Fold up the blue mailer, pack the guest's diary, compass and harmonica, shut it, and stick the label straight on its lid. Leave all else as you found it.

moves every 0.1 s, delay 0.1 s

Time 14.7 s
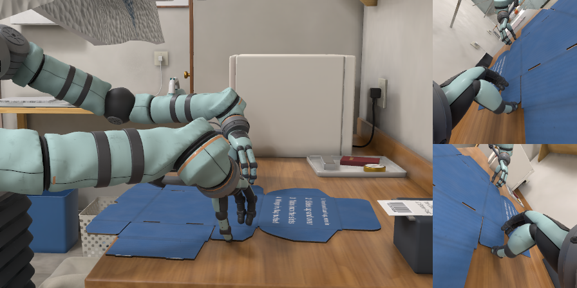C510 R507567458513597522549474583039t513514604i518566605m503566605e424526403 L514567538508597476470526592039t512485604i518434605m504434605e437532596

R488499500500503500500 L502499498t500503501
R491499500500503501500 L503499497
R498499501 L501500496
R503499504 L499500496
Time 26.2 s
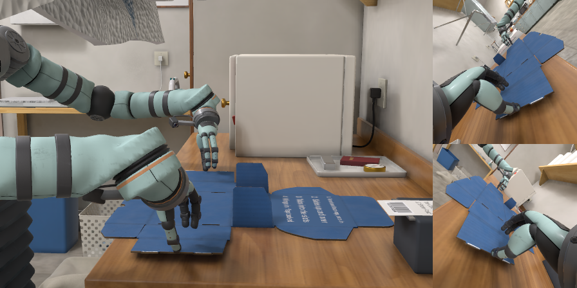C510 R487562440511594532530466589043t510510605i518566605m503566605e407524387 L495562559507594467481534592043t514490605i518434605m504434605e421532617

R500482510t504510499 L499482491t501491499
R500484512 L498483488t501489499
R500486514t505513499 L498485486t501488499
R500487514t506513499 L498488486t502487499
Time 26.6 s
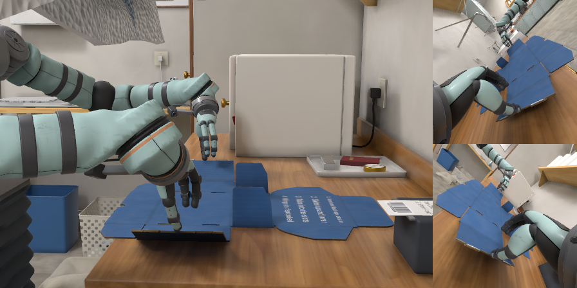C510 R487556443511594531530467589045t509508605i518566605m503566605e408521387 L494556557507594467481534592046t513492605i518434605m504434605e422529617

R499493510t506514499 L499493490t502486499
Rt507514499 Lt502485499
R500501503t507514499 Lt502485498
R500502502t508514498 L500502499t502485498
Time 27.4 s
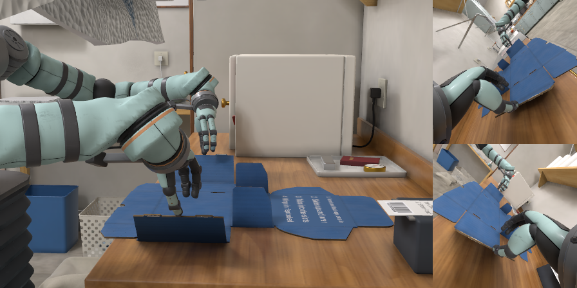C510 R487553444511594531530467590035t513518603i518566605m503566605e409519386 L494553556506594467481533592037t514483604i518434605m504434605e423528618

R498509483503505499500t504504500 L500508518497495499500t500494499
R498504484503508498500t499497501 L500504517496492498500t499504501
R498500490t495491501 L499501510498495499500t499509501
R498499496501502500500t495491501 Lt499510501
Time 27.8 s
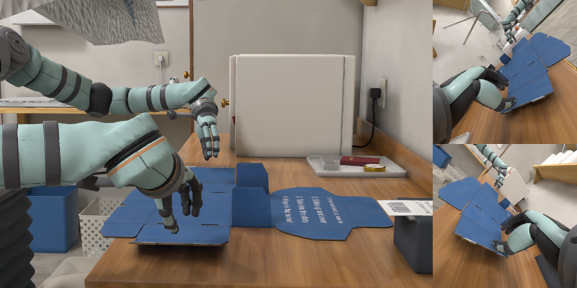C510 R487558437514593534536463586030t518523603i518566605m503566605e404522384 L495558563510593464475537589030t514477603i518434605m504434605e418531620

hold
Rt498497500
Rt499498500
hold
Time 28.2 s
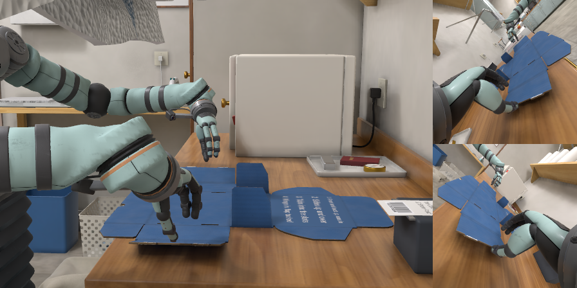C510 R487558436515593534537463585039t513514604i518566605m503566605e403522384 L495558564510593464474537589039t513486604i518434605m504434605e418531620

R498496501499503500500t500505500i500495500m500495500 L500495496502497500500t500505500i500496500m500496500
R497491503497510501500t500505500 L502490488505491502500
R493491507496515500500t500505500i500495500m500495500 L501490474507489503500
R488495513497517499500t500505500m500499500 L498494458509490504500
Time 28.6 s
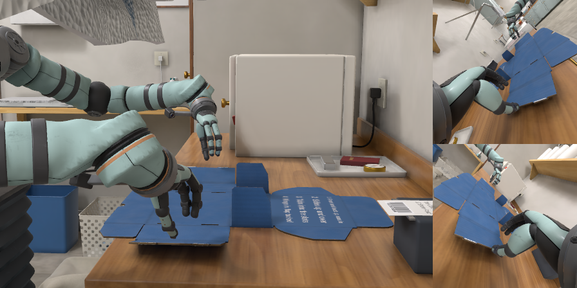C510 R487556436516594531544465583033t513517604i518562605m503562605e401520382 L496556562511594468468533589045t513489604i518432605m504432605e418529621

R485497517498517498500t501516496i500490498m500495499 L497497448510490504500
R484499519498517497500t500503500i500497500m500498500 L498498447509491504500
R482499521498517497500t500496500i500502500m500500501 L500501449508491504500
R481499522499516497500t499492502m500502501 L505505452508490505500
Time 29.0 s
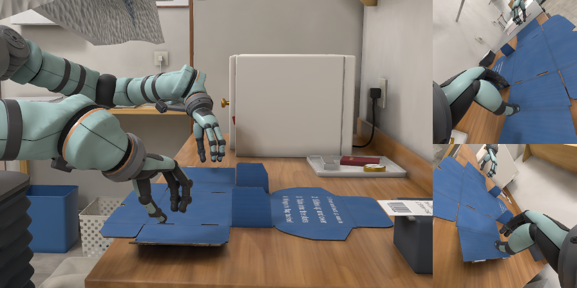C510 R482555442524594522561467572018t513526603i518555604m503558605e396510377 L496555544509598482454520587048t513491604i518431605m504431605e427524615

R483499523499517497500m500501500 L509507454507490505500
R484499521498518497500 L512509457507490504500
R485498520498519497500 L511512464506491503500
R484498521498519497500 L507516475503494502500
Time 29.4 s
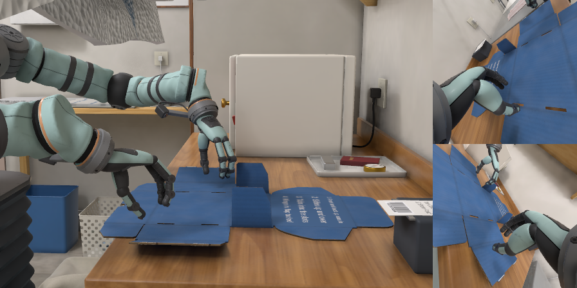C510 R474556452534593511578466553028t513519605i518560605m503559605e393519379 L500559521502600497439504579048t513491604i518431605m504430605e440523599

R484498522498518497500 L504515487502497501500
R484499522498518497500 L501507497
R483499522498518497500 L499501501
R483499522497518497500
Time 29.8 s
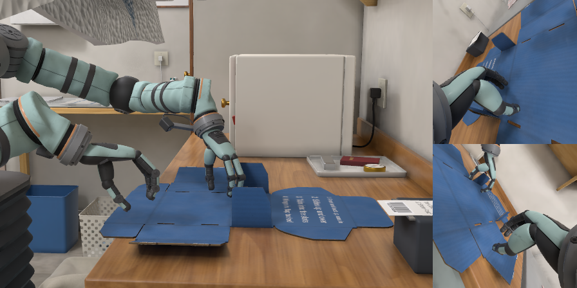C510 R467556461539592498588463530028t513519605i518560605m503559605e397538389 L502565513500600501435500576048t513491604i518431605m504430605e443525590

R484500522497518497500
R483502522497518496500
R483505523497516494500e497533551
R483509524498513490500e495521537
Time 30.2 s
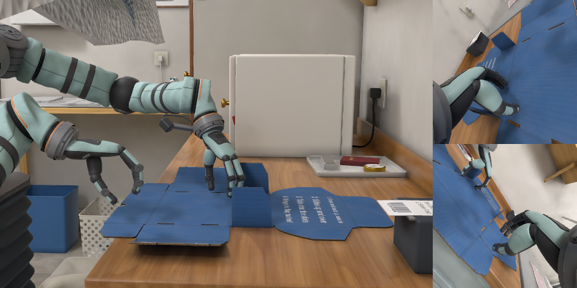C510 R460556470542589484591458506028t512519605i518560605m503559605e399558412 L502565514500600501435500576048t513491604i518431605m504430605e443525590

R484513523498509486500e495511521
R487516521498504483500
R489517518499501482500
R490518516499500482500
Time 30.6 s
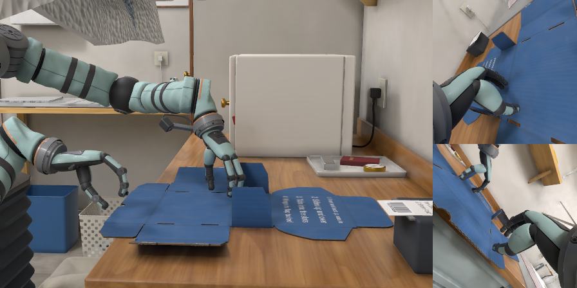C510 R455560479554581475582444494028t513519605i518560605m503559605e397564423 L502565514500600500435500576048t513491604i518431605m504430605e443525590

R491518516499500483500
R491517515499500484500
R493512512499500488500
R496504505499499494500
